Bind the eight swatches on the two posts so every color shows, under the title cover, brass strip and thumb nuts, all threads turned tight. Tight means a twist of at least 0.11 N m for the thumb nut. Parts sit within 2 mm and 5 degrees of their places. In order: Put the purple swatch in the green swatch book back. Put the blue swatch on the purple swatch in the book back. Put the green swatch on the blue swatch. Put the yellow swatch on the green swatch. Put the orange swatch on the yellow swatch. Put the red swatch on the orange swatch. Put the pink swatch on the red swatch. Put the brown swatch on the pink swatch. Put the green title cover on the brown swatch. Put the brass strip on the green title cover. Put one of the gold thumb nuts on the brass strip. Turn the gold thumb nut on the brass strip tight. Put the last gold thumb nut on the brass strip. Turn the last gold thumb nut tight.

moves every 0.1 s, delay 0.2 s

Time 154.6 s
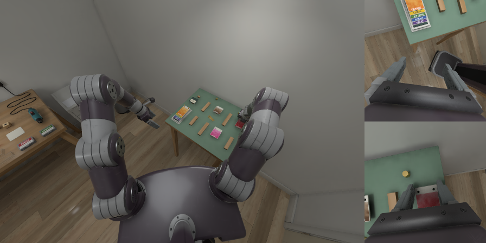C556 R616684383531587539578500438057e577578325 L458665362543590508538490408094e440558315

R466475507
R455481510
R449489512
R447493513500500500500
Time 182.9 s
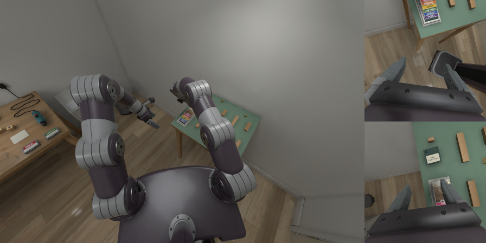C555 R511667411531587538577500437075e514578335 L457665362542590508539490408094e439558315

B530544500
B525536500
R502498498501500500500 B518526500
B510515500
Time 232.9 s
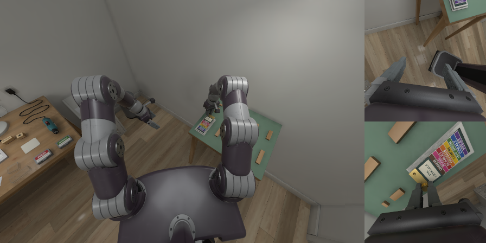C556 R550679389500600500404500471017e547575337 L458666362543590508538490408094e440559315

R500500499501555500500
R500500498500555500500
R500500498500554500500
R500500499500555500500
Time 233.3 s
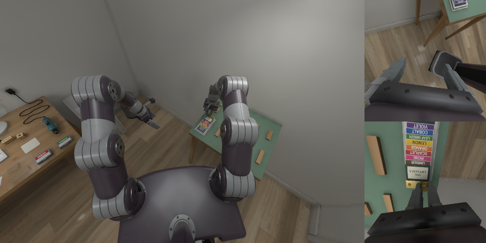C556 R550679390500600500413500549017e547575337 L458666362543590508538490408094e440559315

R499500499500555500500
R499500499500555500500
R500500499500555499500
R500500499500551499500
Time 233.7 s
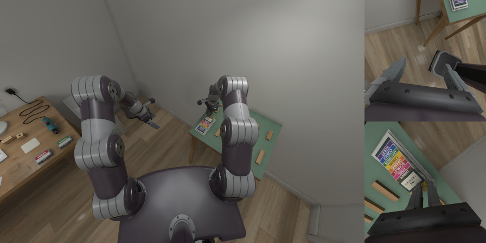C556 R550679389500600500474500596017e547575337 L458666362543590508538490408094e440559315

R500500499500532500500
hold
R500500499501502500500
hold
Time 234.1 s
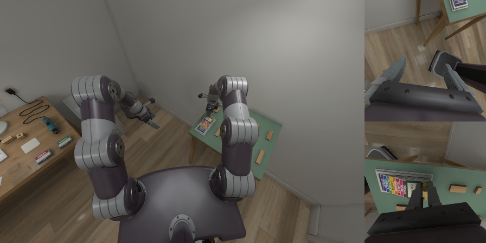C556 R550679389500600500540500592017e547575337 L458666362543590508538490408094e440559315

hold
R500499499500477500510
R500499499500455500500
R500499499500445500500
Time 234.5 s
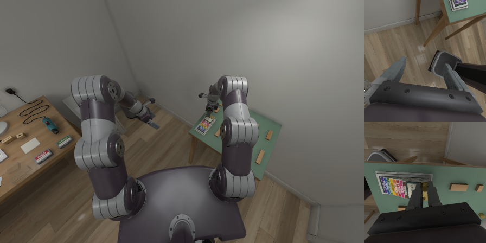C556 R550679389500600500542500591017e547575337 L458666362543590508538490408094e440559315

R500499499500445500500
R500499499500445500500
R500499499500445500500
R500499499499445500500
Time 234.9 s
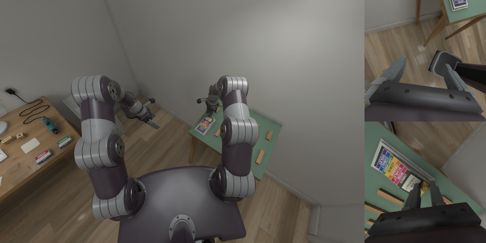C556 R550679389500600500472500596027e547575337 L458666362543590508538490408094e440559315

R500498499499445500500
R499498499500446500500
R500499499500446501500
R500499499500445501500
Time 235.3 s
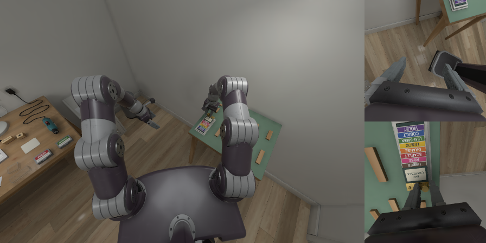C556 R550679389500600500411500546027e547575337 L458666362543590508538490408094e440559315

R500499499500445500500
R500499499500445500500
R500499499500445500500e500499504 Le500501500
R500499499500446500500
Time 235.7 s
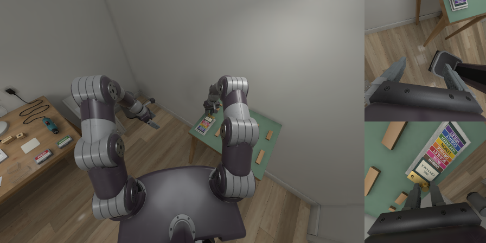C556 R550679389500600500405500468027e547575337 L458666362543590508538490408094e440559315

R500500499500446500500
R500499499500445500500
R500499499500445500500
R499499499500445500500
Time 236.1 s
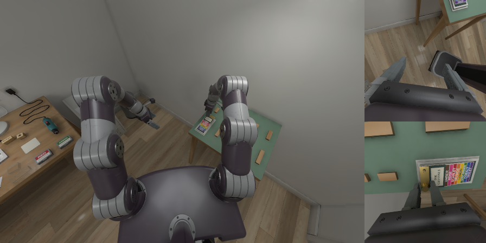C556 R550679389500600500457500410027e547575338 L458667362543590508538490408094e440559315

R499499499500445500500
R500499499500446500500
R500499499500446500500
R500499499500445501500
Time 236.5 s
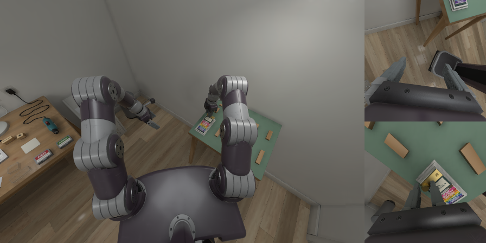C556 R550679389500600500526500403027e547575338 L458666362543590508538490408094e440559315

R500499499500449501500
R500499499500467500500
hold
hold
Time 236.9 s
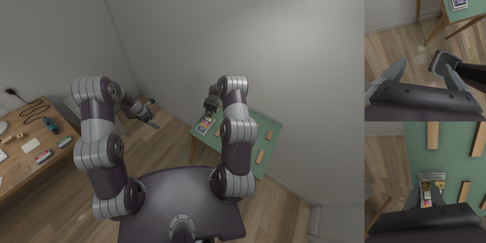C556 R550679389500600500591500459027e547575338 L458667362543590508538490408094e440559315

R500499499500500500500
hold
hold
R500499499500500500483
hold
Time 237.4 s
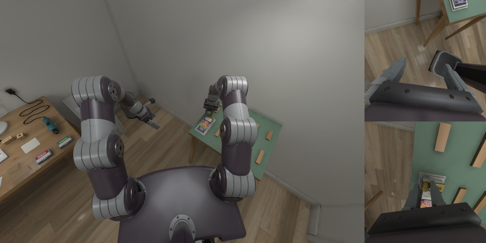C556 R550679389500600500595500469027e547575338 L458667362543590508538490408094e440559315

hold
hold
R500499499500504500500
R500499499501523500500
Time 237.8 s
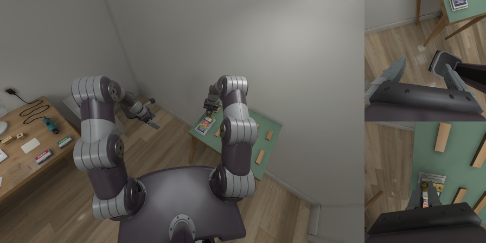C556 R550679389500600500595500469017e547575338 L458667362543590508538490408094e440559315

R500499499501543500500
R500499498500553500500
R500499498500554500500
R500499499500554500500
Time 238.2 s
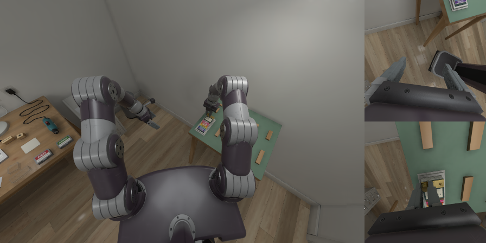C556 R550679389500600500574500433017e547575338 L458667362543590508538490408094e440559315

R500499499500554500500
R500499499500555500500
R500499499500554500500
R500499499500554499500
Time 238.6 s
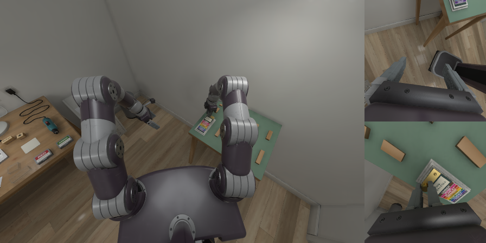C556 R550679389500600500513500401017e547575337 L458666362543590508538490408094e440559315

R500499499500555499500
R499499499500555500500
R499499499500555500500
R500499499500555500500
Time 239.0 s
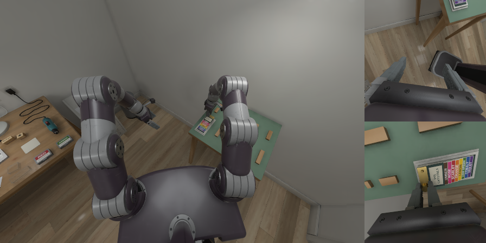C556 R550680389500600500431500428017e547575337 L458667362543590508538490408094e440559315

R500499499500555500500
R500499499501554500500
R500499499501555500500
R500499499500554500500
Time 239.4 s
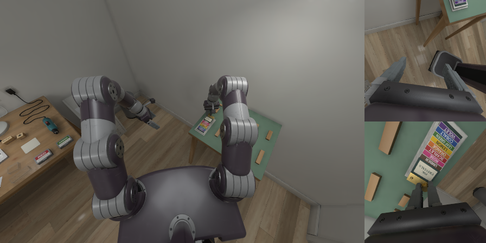C556 R550680389500600500400500500017e547575338 L458667362543590508538490408094e440559315

R500499499500554500500
R500499499500555500500
R500499499500555499500
R500499499500555499500
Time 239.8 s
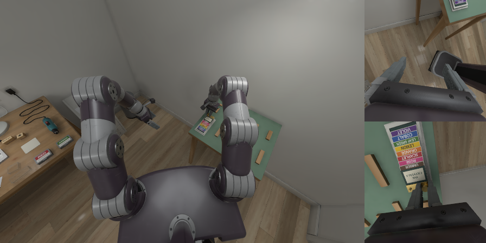C556 R550680389500600500423500564017e547575337 L458667362543590508538490408094e440559315

R499499499500554500500
R500499499501555500500
R500499499501552500500
R500499499500533500500
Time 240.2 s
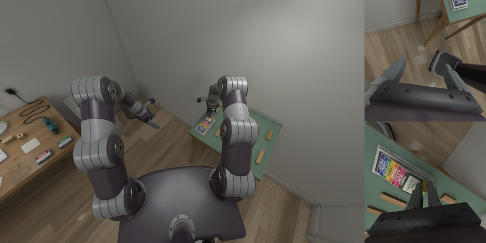C556 R550680389500600500502500600017e547576337 L458667362543590508538490408094e440559315

R499499499500512500500
hold
hold
hold
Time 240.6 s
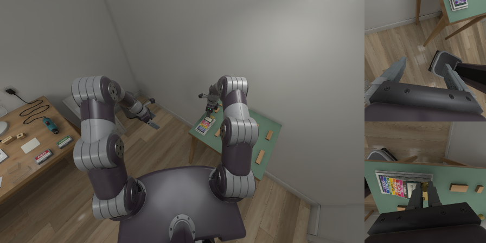C556 R550680389500600500541500591017e547576337 L458667362543590508538490408094e440559315

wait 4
R499499498500517500500
R499499498500531500500
R499499499500524500500
R500499499500510500500
hold
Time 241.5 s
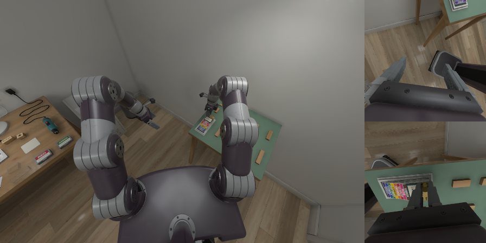C556 R550680389500600500560500580017e547575337 L458667362543590508538490408094e440559315

hold
R500499498500500500521
hold
R500499499
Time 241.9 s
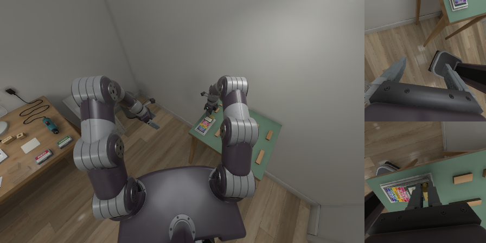C556 R550680389500600500566500575017e547575337 L458667362543590508538490408094e440559315

hold
R499499499500496500500
R499499499500477500500
R500499499500457500500
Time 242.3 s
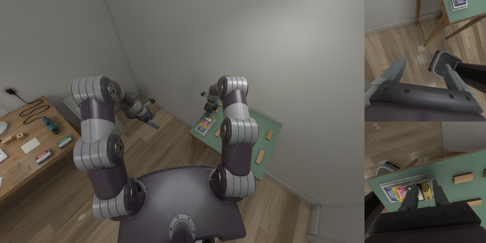C556 R550680389500600500566500575038e547575337 L458666362543590508538490408094e440559315

R500499499500447500500
R500499499500444500500
R500499499500443500500
R500499499500444500500
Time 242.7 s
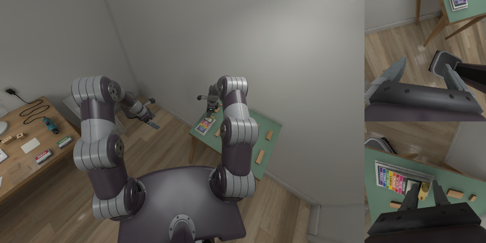C556 R550680389500600500510500600038e547575337 L458667362543590508538490408094e440559315

R500499499500444500500
R500499499500444500500
R500499499500444500500
R500499499499445500500
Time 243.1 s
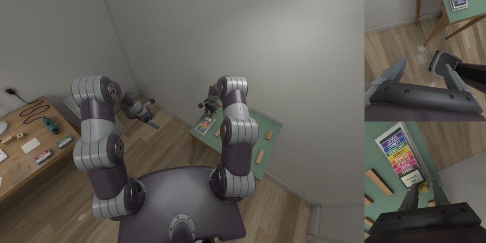C556 R550680389500600500442500581038e547575337 L458667362543590508538490408094e440559315

R500499499499444500500
R500499499500444500500
R500499499500444501500
R500499499500445500500
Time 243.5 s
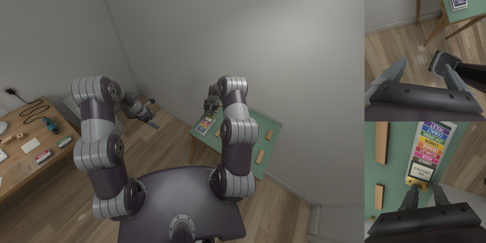C556 R550680389500600500400500502038e547576337 L458667362543590508538490408094e440559315

R500499499500445500500
R500499499500444500500
R500499499500444500500
R500497499500448500500
